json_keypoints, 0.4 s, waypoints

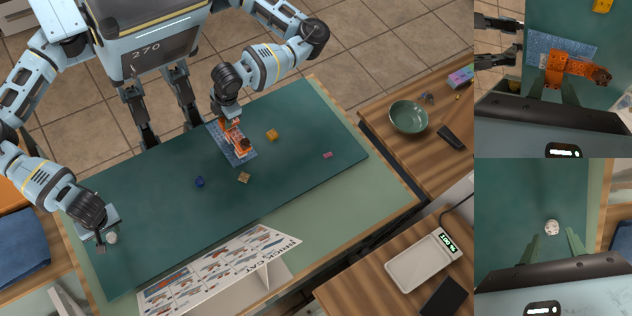R 513 -394 871, -1 1 -100, 5 -100 -1, 49. L 377 78 931, 0 -1 -100, 100 2 0, 31. Base. Camera 981 -294 2019, -38 27 -88, 51 86 4
{"right": {"points": [513.9, -395.5, 990.8, 511.2, -360.0, 871.2, 514.6, -428.5, 870.4]}, "left": {"points": [376.6, 78.7, 1051.0, 402.1, 78.2, 931.0, 351.4, 77.3, 931.0]}, "base": [0.0, 0.0, 0.000]}

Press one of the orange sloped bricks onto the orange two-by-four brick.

{"right": {"points": [513.9, -395.1, 990.4, 511.1, -359.6, 870.8, 514.5, -428.1, 870.1]}, "left": {"points": [376.6, 84.2, 1039.5, 395.6, 80.2, 919.5, 357.3, 79.6, 919.6]}, "base": [0.1, -0.2, 0.000]}
